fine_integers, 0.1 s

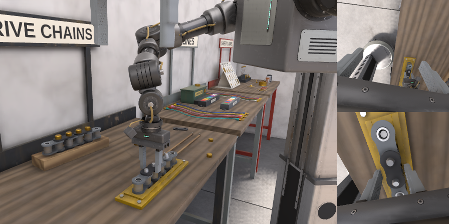R 434 14 69, 0 1 -100, 83 -56 0, 43. L 481 380 448, -1 0 -100, 77 -64 0, 110. Base. Camera 470 760 440, -11 -96 -25, -99 11 3
43394,1373,6909,-27707,-14718,-43,4336,48081,37987,44808,28469,13260,-99,11000,0,0,0

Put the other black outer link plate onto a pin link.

43402,1238,7351,-27730,-14706,-50,4336,48080,37991,44812,28469,13260,-98,11000,19,-2,4
